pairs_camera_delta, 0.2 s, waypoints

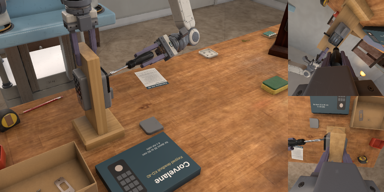R -163 -105 750, 1 81 59, -86 31 -41, 35. L -9 -120 877, -73 43 -53, 51 86 -2, 29. Camera 649, -1 -80 -60

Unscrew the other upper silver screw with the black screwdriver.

R: position x=+1 y=+4 z=+6 rotation rx=+0.2 ry=-0.3 rz=+0.1 grip=-10 | L: position x=+2 y=+2 z=-1 rotation rx=-30.7 ry=+17.3 rz=-22.9 grip=-10
